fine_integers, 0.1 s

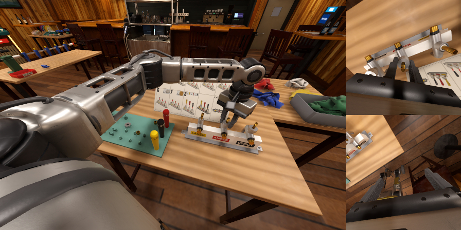R 376 -281 310, 0 0 -100, 0 -100 0, 110. L 503 52 119, 0 0 -100, 31 95 0, 29. Base. Head 34 42. Camera 108 47 455, 61 42 -67, 57 -82 0
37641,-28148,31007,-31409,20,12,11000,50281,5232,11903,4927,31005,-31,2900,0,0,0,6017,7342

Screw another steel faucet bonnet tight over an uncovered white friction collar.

37676,-28145,31056,-31408,10,13,11000,50284,5238,11706,11523,29208,-38,73,-8,-5,-1,5997,7334
